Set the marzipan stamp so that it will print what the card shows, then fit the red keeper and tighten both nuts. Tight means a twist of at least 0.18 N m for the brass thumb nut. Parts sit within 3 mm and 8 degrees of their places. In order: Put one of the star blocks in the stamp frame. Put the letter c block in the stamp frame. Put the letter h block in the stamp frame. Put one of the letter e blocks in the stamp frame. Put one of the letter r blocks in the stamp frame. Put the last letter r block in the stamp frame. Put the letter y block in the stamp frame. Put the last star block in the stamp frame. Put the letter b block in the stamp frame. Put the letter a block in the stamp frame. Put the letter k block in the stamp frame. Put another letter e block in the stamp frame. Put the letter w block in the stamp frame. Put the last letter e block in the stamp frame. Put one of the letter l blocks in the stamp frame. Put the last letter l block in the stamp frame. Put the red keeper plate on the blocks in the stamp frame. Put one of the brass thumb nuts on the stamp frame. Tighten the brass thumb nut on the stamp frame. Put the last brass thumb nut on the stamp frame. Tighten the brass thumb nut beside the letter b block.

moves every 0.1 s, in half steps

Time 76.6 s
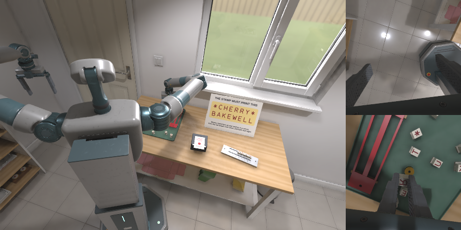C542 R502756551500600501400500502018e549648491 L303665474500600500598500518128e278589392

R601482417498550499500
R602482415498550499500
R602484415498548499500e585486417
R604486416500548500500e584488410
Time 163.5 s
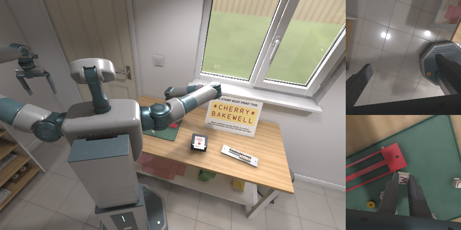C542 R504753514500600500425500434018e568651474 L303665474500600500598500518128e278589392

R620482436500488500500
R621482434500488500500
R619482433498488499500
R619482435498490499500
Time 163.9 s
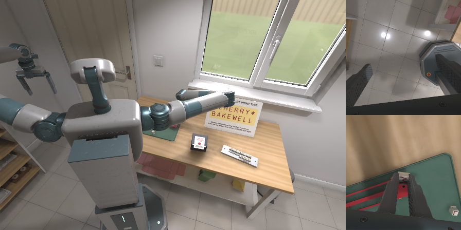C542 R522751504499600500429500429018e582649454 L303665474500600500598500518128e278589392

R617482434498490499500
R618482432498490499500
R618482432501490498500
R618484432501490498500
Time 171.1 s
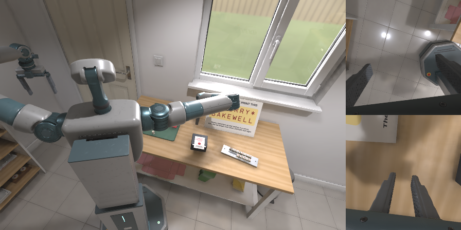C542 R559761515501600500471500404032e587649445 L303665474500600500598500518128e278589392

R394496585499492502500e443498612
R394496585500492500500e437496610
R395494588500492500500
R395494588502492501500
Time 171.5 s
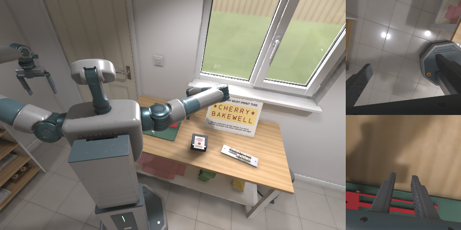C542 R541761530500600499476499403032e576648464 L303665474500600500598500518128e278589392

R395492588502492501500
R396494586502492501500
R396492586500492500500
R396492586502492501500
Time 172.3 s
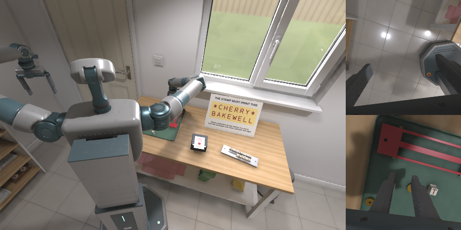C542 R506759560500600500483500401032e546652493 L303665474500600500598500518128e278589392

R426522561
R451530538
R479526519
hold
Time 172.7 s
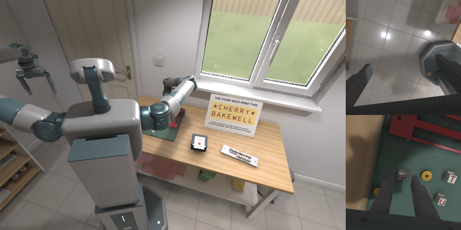C542 R497764567500600500483500401032e533657500 L303665474500600500598500517128e278589392

R500504500
R501500498
hold
hold
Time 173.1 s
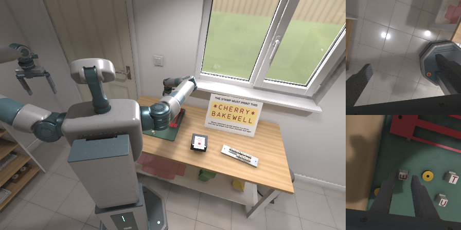C542 R497765567500600500483500401032e532658500 L303665474500600500598500518128e278589392

R501514498
R502528496499502502500
R502538496
R502536496
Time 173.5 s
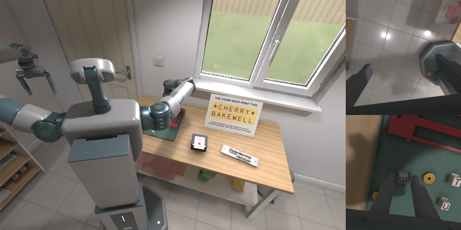C542 R498769567500600500482500402032e531660500 L303665474500600500598500518128e278589392

R501524498
R501514498
hold
hold
hold
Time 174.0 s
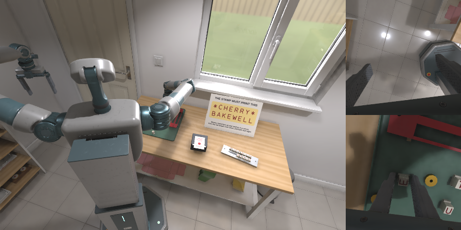C542 R497772567500600500482500402032e530663500 L303665474500600500598500518128e278589392

R501498498500500500468
hold
hold
hold
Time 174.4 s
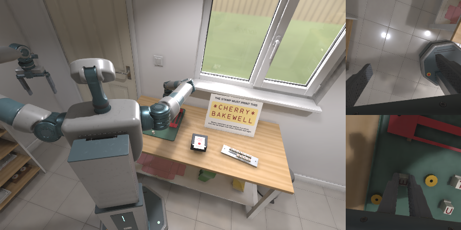C542 R497772567500600500482500402018e530663500 L303665474500600500598500518128e278589392

R502486496
R502462496
R514438485500504500500
R536422465500512500500
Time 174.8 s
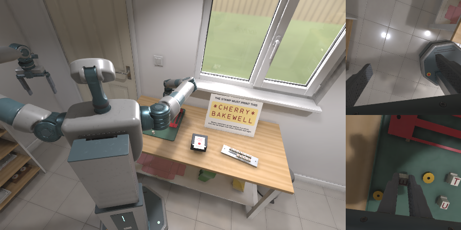C542 R498766566500600500481500402018e532659500 L303665474500600500598500517128e278589392

R556432443500524500500e581442465
R565452434500534500500e583452457
R565476434497542501500e571470458
R563488438497546501500e560480461
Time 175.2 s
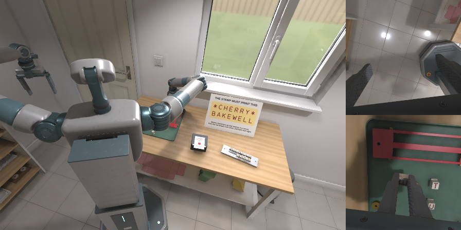C542 R508758557500600501465501406018e547650493 L303665473500600500598500518128e278589392

R561492441497548501500e557484459
R559490442500550500500e558486456
R559492442500550500500
R560494441500548500500
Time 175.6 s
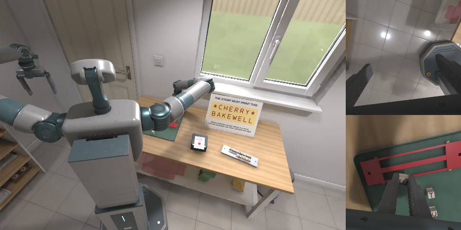C542 R519757546500600501437500423018e558648484 L303666474500600500598500518128e278590392

R560492443498548499500
R560494443498548499500
R560496443500548500500
R562494444500548500500
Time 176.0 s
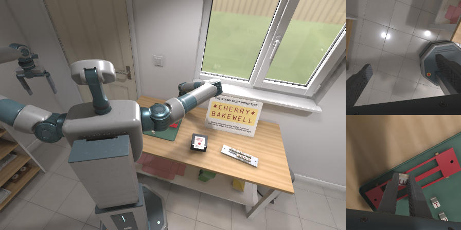C542 R530756537500600500417500444018e568647475 L303665474500600500598500518128e278590392

R562494444500548500500
R561496446499548502500
R561498446500548500500e538498448
R563498447500548500500e537498445
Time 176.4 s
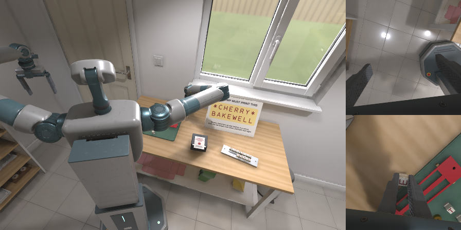C542 R540756528500600500405500470018e576647464 L303665474500600500598500518128e278590392

R562498444498548499500e535498444
R564500445498548499500e535502439
R563498447500548500500e535500439
R563498447500548500500
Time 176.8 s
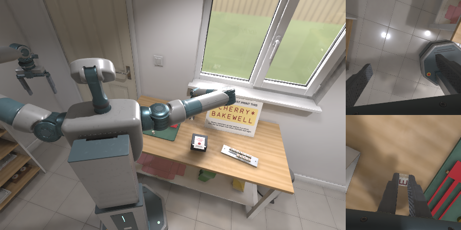C542 R551756519500600500400500498018e583646453 L303665474500600500598500518128e278589392

R563500447500548500500
R563500447500548500500
R565500448500548500500
R565500448500548500500
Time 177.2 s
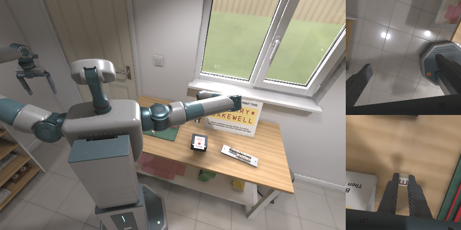C542 R562756510500600500404500527018e588647442 L303665474500600500598500518128e278589392

R565500448498548499500
R563500447498548499500
R563500447500548500500
R563500447500548500500
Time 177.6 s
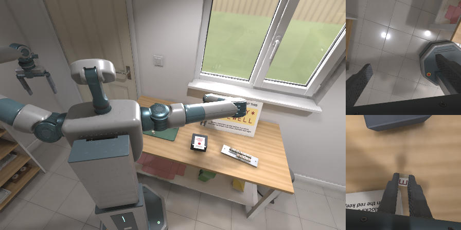C542 R572756503500600500413500550018e592648431 L303665474500600500598500518128e278589392

R561500446501548498500
R561500446501548498500
R559500445500546500500
R559498442500548500500
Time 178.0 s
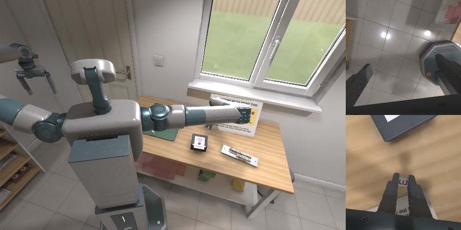C542 R584757492500600500434500575018e594649419 L303665474500600500598500518128e278589392

R557498441500548500500
R558498440500548500500
R558498440500548500500e503506441
R556498439500548500500e501512440
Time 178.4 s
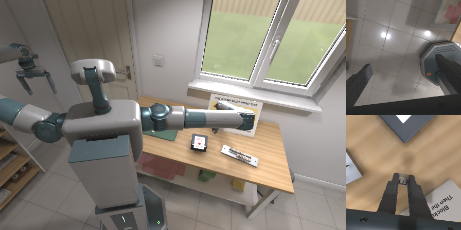C542 R594757482500600500458500591018e595649409 L303665474500600500598500518128e278589392

R554498438498548499500
R552500437498548499500
R553500435498548499500
R551498436501548498500
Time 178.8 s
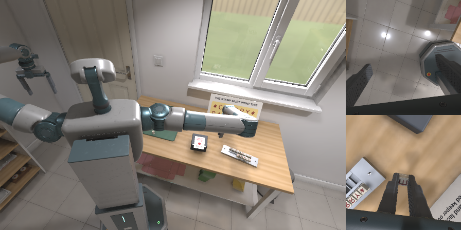C542 R603757472500600500485500599018e595650398 L303665474500600500598500518128e278589393

R550496433501548498500
R550496433501548498500e493506438
R550496433500548500500
R548498432500548500500
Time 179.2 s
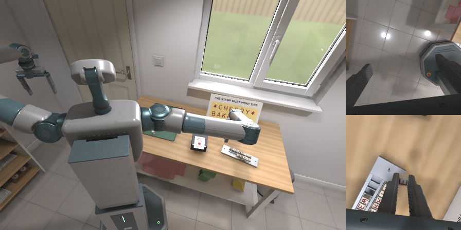C542 R612757461500600500514500599018e594651388 L303665474500600500598500518128e278589393

R546496431500548500500
R548498428500548500500e489506447
R553502422500542500500
R559514415500534500500
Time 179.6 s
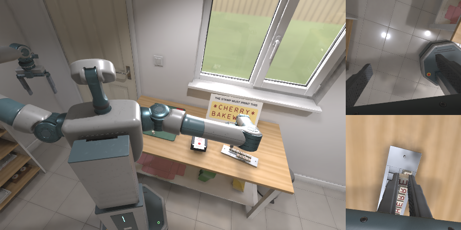C542 R621757448500600500540500591018e592652379 L303665474500600500598500518128e278589393

R552526425500522500500
R536534447
R518530473e497516496
R505518489499500497500
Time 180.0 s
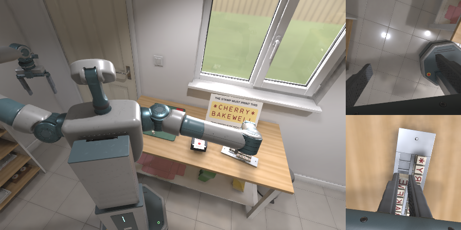C542 R627763440500600500547500588018e591653375 L303665474500600500598500518128e278589393

hold
hold
hold
hold
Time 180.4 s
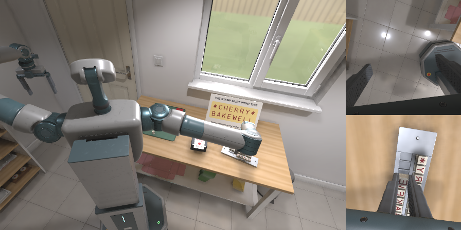C542 R627763440501600500547500588018e591654375 L303665474500600500598500518128e278589393

R501510498
R501524498501502503500
R501530498
R498526499502500501500
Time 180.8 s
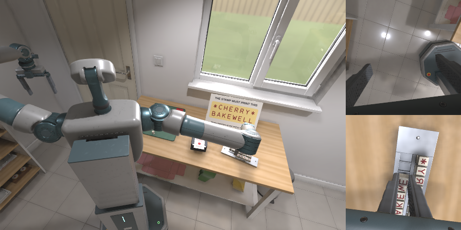C542 R627767440499600500547500588018e591655377 L303665474500600500598500518128e278589393

R499520497
R499516497
R498512499
R498510499
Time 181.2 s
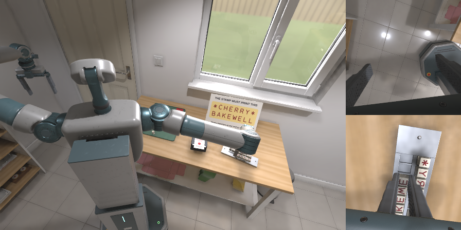C542 R627770440500600500547500588018e591656378 L303665474500600500598500518128e278589393

R498506499
hold
hold
R499500497500500500510
R499500497500500500506
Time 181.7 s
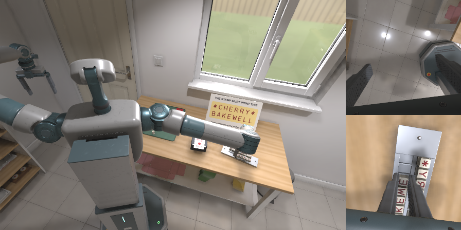C542 R627771440500600500547500588026e591657378 L303665474500600500598500518128e278589393

hold
hold
R499494497
R496474498e497496487
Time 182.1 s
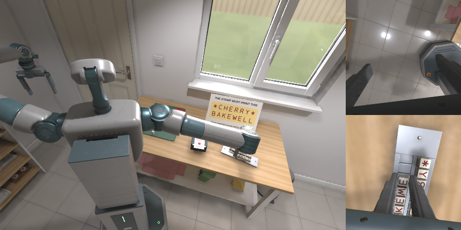C542 R627771440500600500547500588024e591657378 L303665474500600500598500518128e278589393

R487450503e496484478
R458430512500494500500e494472468
R424424522500488500500e494464468
R393430533500478500500e496468478
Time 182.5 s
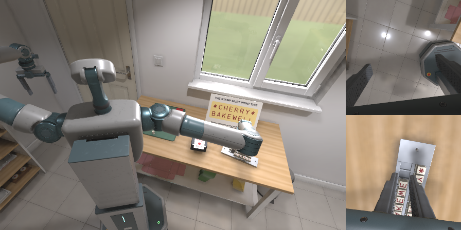C542 R619760442500600500543500590024e591653374 L303665474500600500598500518128e278589393

R378440537500472500508e498474490
R371452542499466502500e502480501
R369458541499466502500e504486509
R369462541499464502500
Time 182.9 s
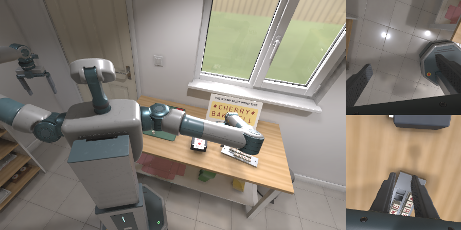C542 R600752449500600500528500596032e591649373 L303665474500600500598500518128e278589393

R367466540499464502500
R365474541501464503500e511496548
R365482541501466503500e514498556
R364490543501466503500e515506573
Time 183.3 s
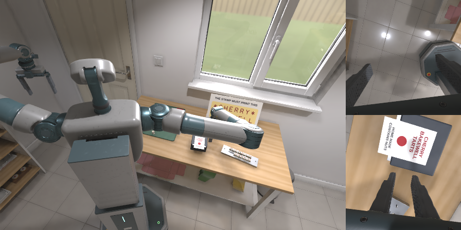C542 R574747457500600500505500600032e592647379 L303665474500600500598500517128e278589393

R365496541499466502500e516502591
R363502540499466502500e514504608
R363508540499466502500e511504624
R365514541500466500500
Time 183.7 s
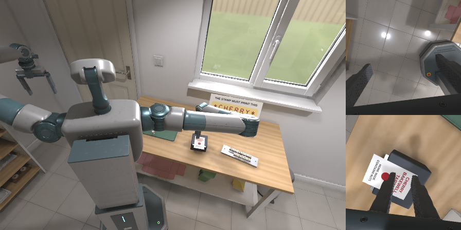C542 R551748465500600499484501599032e595648397 L303665474500600500598500518128e278589393

R365516541502466501500
R366518539502466501500
R366518539501464503500
R365518541499464502500
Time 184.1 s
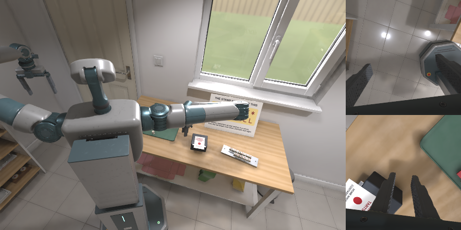C542 R528751472500600500464500593032e593648425 L303665474500600500598500518128e278589393

R365516541499464502500
R364516543499466502500e426512680
R365514541501466503500e410510672
R366514542502466501500
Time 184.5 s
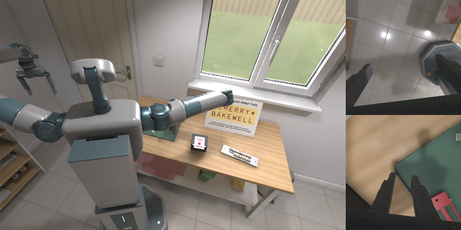C542 R505754480500600499446500584032e581650456 L303665474500600500598500517128e278589392

R365512544502466501500
R367514545500468500500e384514640
R367514545499470502500e378518624
R375522542499478502500e380518607
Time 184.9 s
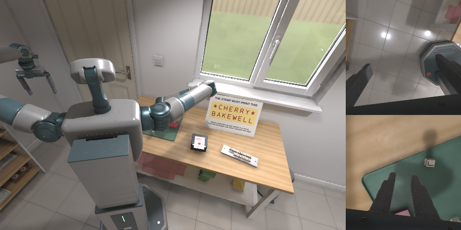C542 R482757488500600499431501572032e561653481 L303665474500600500598500518128e278589392

R386530538501486503500e387528586
R419538526
R452538514
R484526505502500501500
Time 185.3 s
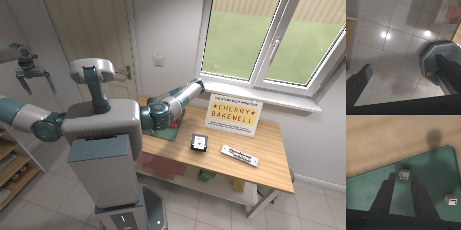C542 R469763492500600499428501569032e545658493 L303665474500600500598500517128e278589392

hold
hold
hold
R501500498
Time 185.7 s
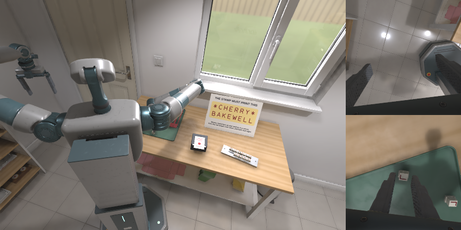C542 R468764492500600500428500569032e545659493 L303665474500600500598500518128e278589392

R501502498
R501516498
R500530500500498500500
R501538498
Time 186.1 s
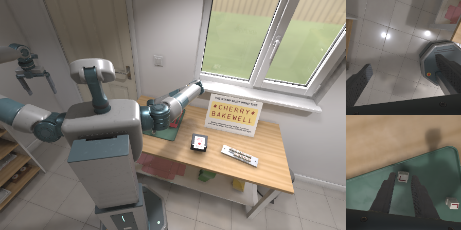C542 R468768492500600500427500569032e544661493 L303665474500600500598500518128e278589392

R501536498
R501524498
R501514498
hold
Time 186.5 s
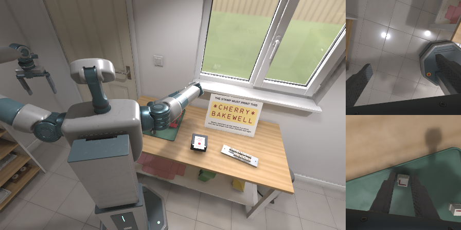C542 R468772492500600500427500569032e543664493 L303665474500600500598500518128e278589392

hold
hold
R501498498500500500468
hold
hold
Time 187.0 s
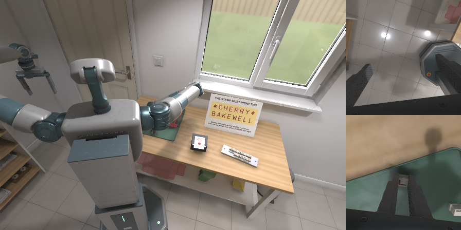C542 R468772492500600499427500569018e543664493 L303665474500600500598500518128e278589392

hold
R501486498e498488504
R503462499e503472504
R517436493e526456493
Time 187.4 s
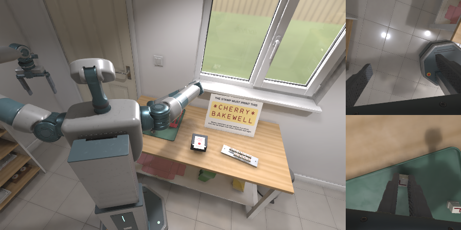C542 R468770492500600500427500569018e543663493 L303665474500600500598500518128e278589392

R548418482500502500500e557446471
R581420469500510500500e589446444
R608436461500520500500e612456418
R625454454500528500500e618468396
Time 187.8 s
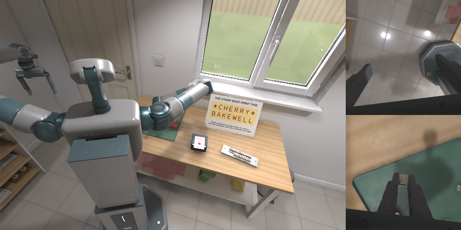C542 R482756488500600500432500574018e556654485 L303665474500600500598500517128e278589392

R629466454498532499500e619476381
R631470455498534499500e615476368
R633472455498534499500e609480351
R635474456501536498500e599482342
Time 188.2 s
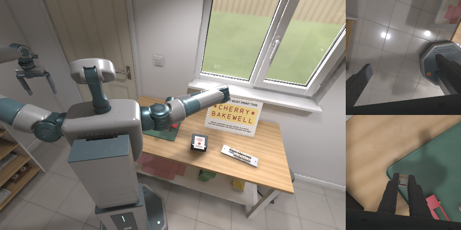C542 R504751480499600500448500586018e577650462 L303665474500600500598500518128e278589392

R634474458501536498500
R634478458501536498500
R634480461498536499500
R636482462498536499500
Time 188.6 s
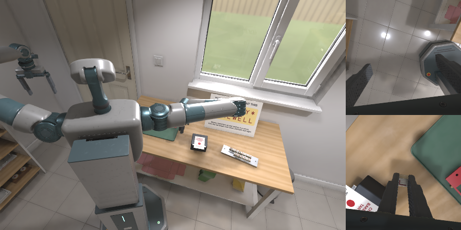C542 R527747473499600500468500595018e591648432 L303665473500600500598500518128e278589392

R637484464498536499500
R637484464501534498500e516508342
R637486464501534498500e506512352
R635486463501536498500
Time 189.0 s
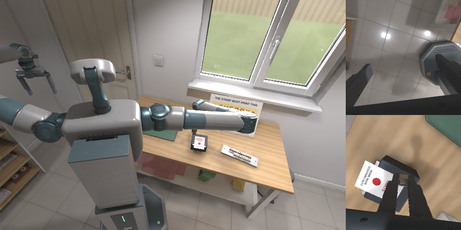C542 R551745468499600500488500599018e595649403 L303665474500600500598500518128e278589393

R636490462501536498500
R637496460501536498500
R635500459501536498500e486500412
R635506456499536497500e486504426
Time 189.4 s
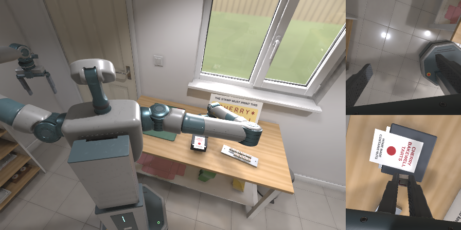C542 R571744462499600500507500600018e593649384 L303665474500600500598500518128e278589393

R634512454499534497500e486508439
R632520453499534497500e488508453
R629526449500536500500e489510461
R627532448501536498500e491508469
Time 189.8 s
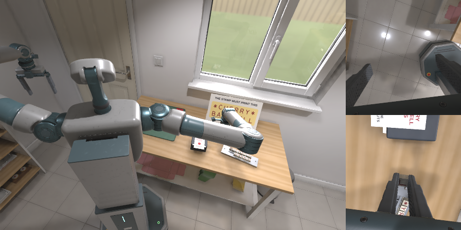C542 R597748453499600500530501595018e591651375 L303665474500600500598500518128e278589393

R627536446501536498500e492512476
R619544446499530497500e495518488
R608552452501522498500
R584558462501512498500
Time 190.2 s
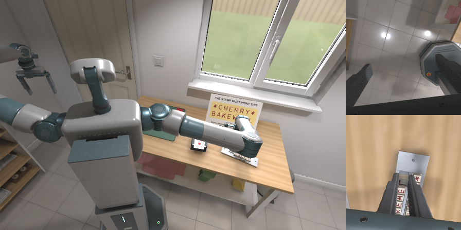C542 R617756444499600500546501589018e590653372 L303665474500600500598500517128e278589393

R553554475
R526538489
R507520495
hold
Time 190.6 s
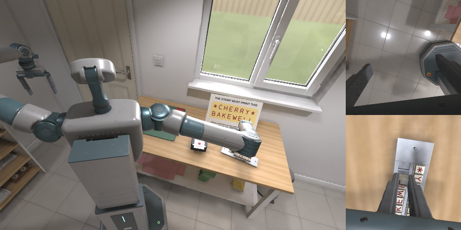C542 R622763442499600500547500588018e590656374 L303665474500600500598500518128e278589393

hold
hold
hold
R498512499
